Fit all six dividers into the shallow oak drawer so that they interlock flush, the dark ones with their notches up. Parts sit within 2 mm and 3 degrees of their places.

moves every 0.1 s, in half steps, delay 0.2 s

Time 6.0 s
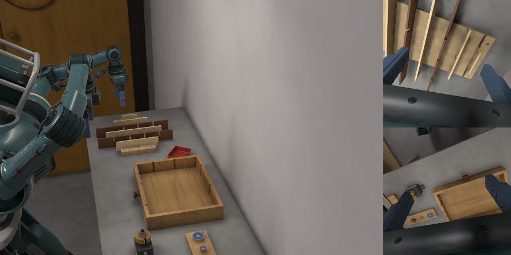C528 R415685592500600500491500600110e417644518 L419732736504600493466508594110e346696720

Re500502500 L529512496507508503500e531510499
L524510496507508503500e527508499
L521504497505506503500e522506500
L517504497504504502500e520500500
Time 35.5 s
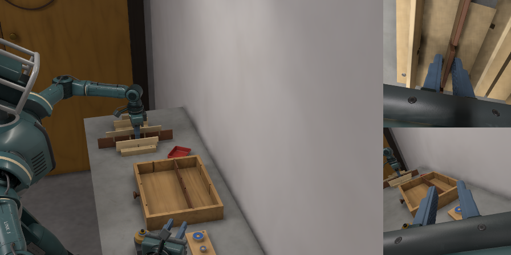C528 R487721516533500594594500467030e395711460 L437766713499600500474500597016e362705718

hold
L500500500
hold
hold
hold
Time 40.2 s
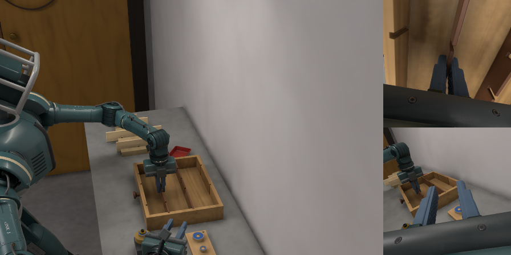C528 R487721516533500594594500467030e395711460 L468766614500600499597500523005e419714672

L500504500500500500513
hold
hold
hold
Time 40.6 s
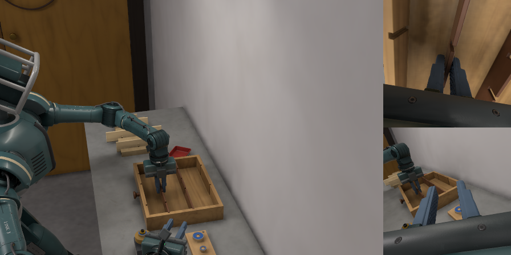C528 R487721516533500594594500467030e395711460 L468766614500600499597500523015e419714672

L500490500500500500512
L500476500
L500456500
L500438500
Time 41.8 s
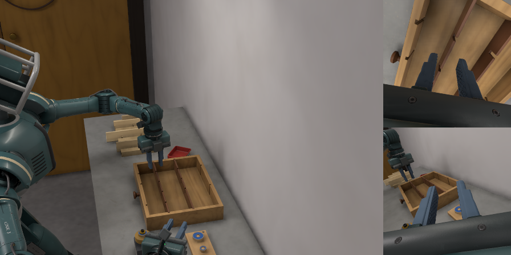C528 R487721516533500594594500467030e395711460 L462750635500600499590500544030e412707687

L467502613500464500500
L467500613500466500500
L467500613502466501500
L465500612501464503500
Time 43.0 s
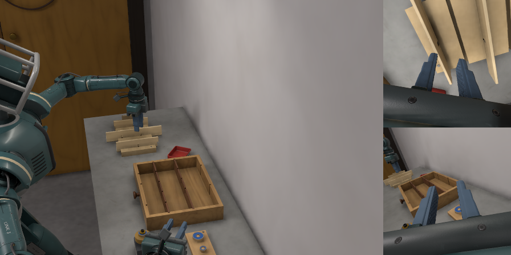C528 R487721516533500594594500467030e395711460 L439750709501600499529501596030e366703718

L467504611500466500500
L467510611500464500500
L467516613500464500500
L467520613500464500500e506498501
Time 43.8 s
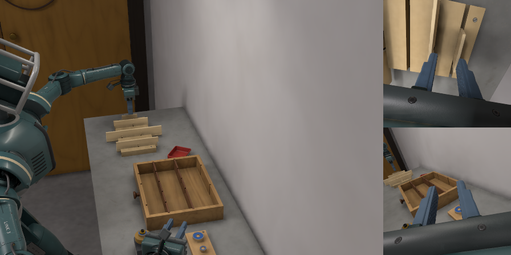C528 R487721516533500594594500467030e395711460 L425754757500600499478501598030e360701719

hold
hold
hold
L501510503
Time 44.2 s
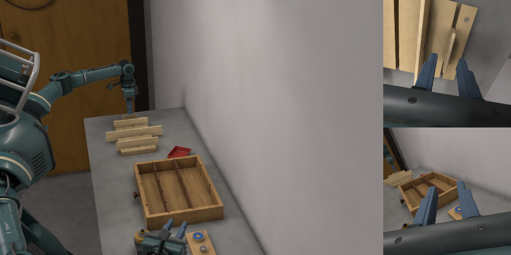C528 R487721516533500594594500467030e395711460 L424756759500600499475501597030e361701719

L503524504502500501500
L504536502501500503500
L502540501499500502486
L500532500
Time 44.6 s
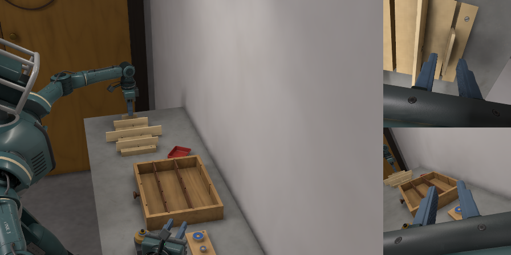C528 R487721516533500594594500467030e395711460 L425759760500600500475500597030e362702719

L500522500
hold
hold
L500500500500500500484
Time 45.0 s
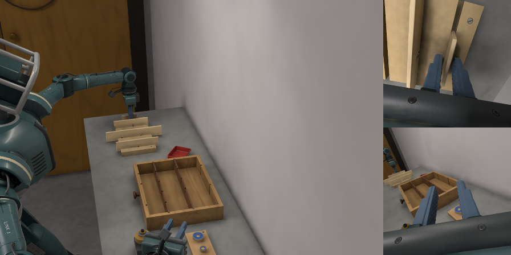C528 R487721516533500594594500467030e395711460 L425765760499600500475500597016e363704718

hold
hold
hold
hold
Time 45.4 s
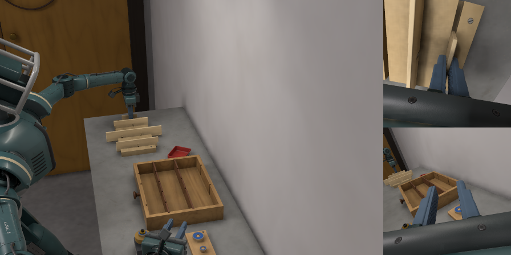C528 R487721516533500594594500467030e395711460 L425765760499600500475500597005e363704718

hold
L500486500
L500470500
L498452499
L500440496
L503434484
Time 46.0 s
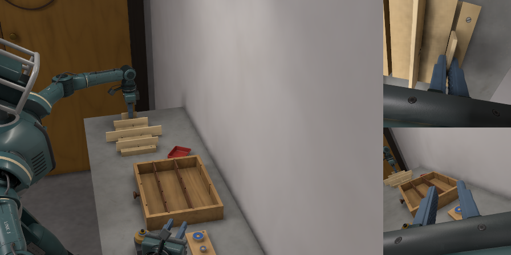C528 R487721516533500594594500467030e395711460 L425761760499600500475500597005e363703718

L508436464
L516448433502500501500
L524462403
L526482389
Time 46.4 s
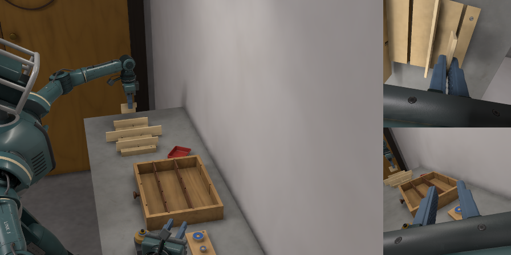C528 R487721516533500594594500467030e395711460 L426747754499600500475500597005e361700719

L527496387
L528502385
L530502386
L530502386e526502497
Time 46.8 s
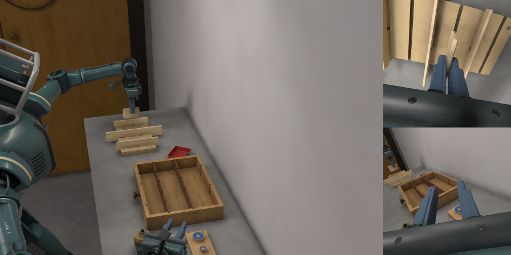C528 R487721516533500594594500467030e395711460 L432743730499600501475499597005e359700719

L528500385
L527500387
L528502389500500500500
L530500386
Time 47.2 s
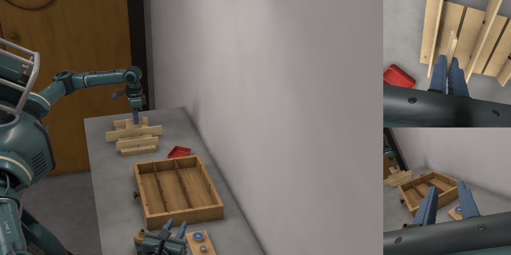C528 R487721516533500594594500467030e395711460 L438743704499600500475500597005e365700718

L530500386
L529500388e566506474
L529500388498502499500
L529498388
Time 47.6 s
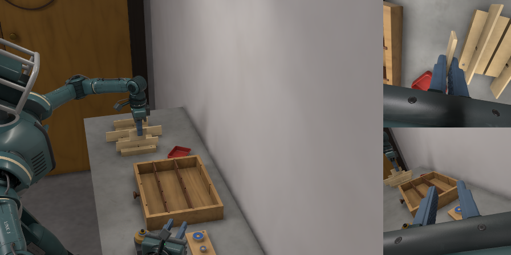C528 R487721516533500594594500467030e395711460 L444744679499600500475500597005e378703714

L528500389
L527500387
L527500387e572486441
L530500386e571476434
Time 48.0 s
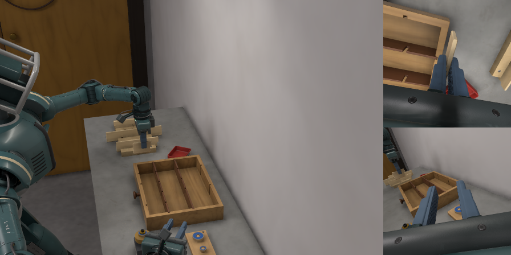C528 R487721516533500594594500467030e395711460 L451743654499600500476500597005e395705705

L530498386499500497500e568484426
Re500498500 L527500387
L528500389
L529506388
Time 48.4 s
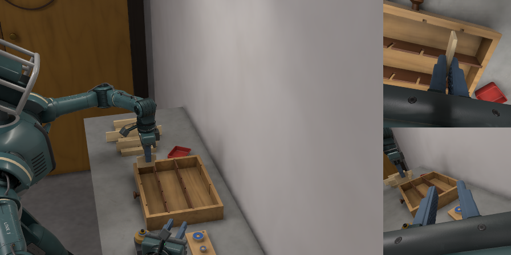C528 R487722516533500594594500467030e395711460 L457743629499600500476500597005e411702690

L528516385500502500500
L528524385
L527528391
L520524421
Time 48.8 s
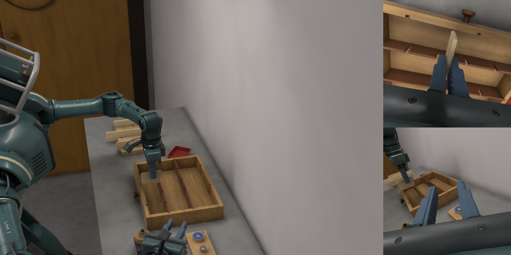C528 R487722516533500594594500467030e395710460 L463746604499600500477500597005e422702669

L512518452
L506510478
hold
hold
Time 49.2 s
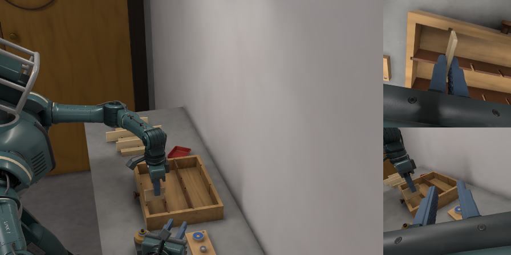C528 R487721516533500594594500467030e395710460 L466750588499600500477500597005e426703652

hold
hold
L502506501497500501500
L504510502
L504512502
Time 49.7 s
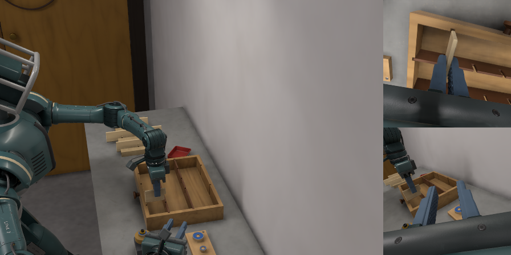C528 R487721516533500594594500467030e395710460 L467750588499600499477500597005e426704651

L502512501
L500516500
L500520500
L500526500
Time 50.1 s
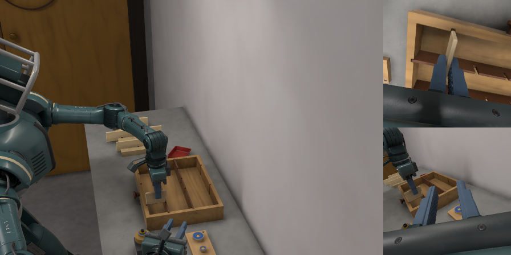C528 R487721516533500594594500467030e395710460 L467753588499600499477501597005e426705651

L500526500
L500522500
L500516500
L500512500
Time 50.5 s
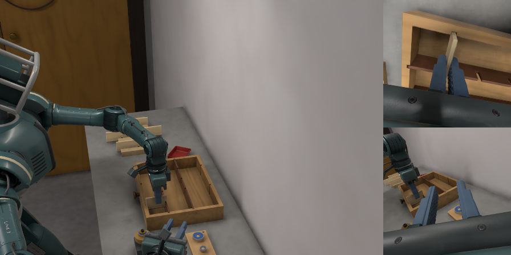C528 R487721516533500594594500467030e395710460 L467759588499600499477501597005e426708651

L500514500
L500522500
L502528501
L502520501
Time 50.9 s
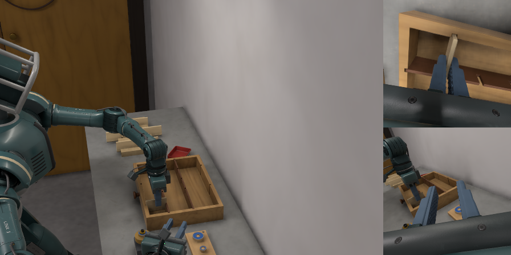C528 R487721516533500594594500467030e395710460 L467762588499600499477501597005e426709651

L502516501
hold
L500504500
hold
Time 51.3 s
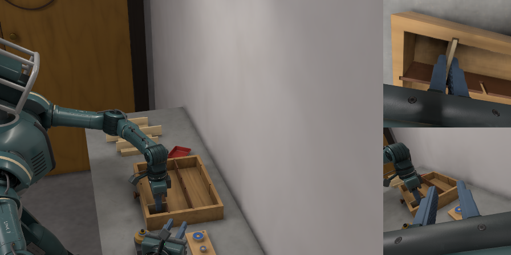C528 R487721516533500594594500467030e395710460 L467765588499600498477501597005e425712651

hold
L500504500500500500513
hold
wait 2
L500490500500500500512
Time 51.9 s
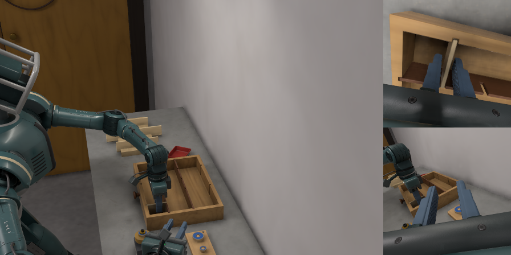C528 R487722516533500594594500467030e395710460 L467766588499600498477501597018e425712651

L500476500e504480502
L500458500
L500440500
L498438508
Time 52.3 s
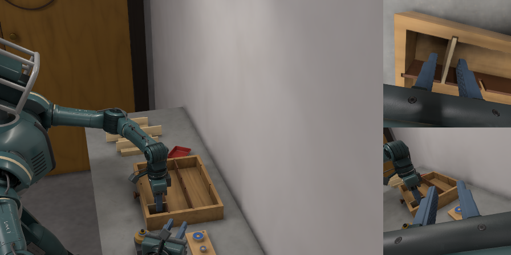C528 R487721516533500594594500467030e395710460 L467762588499600498477501597030e425710651

L494450526
L490470557
L487488593
L485498617
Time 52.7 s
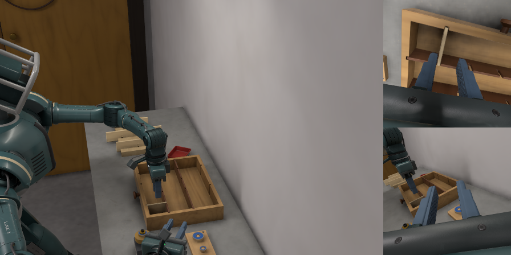C528 R487721516533500594594500467030e395710460 L466751592499600498477501597030e426705654

L482500622e458502606
L481500619e453496599
L481500619503500499500e447494592
L481502619
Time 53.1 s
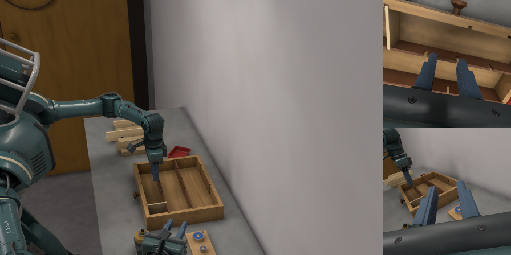C528 R487721516533500594594500467030e395710460 L463750617499600498477502597030e420705675

L482500622
L483500620499498502500
L482500618
L481502619
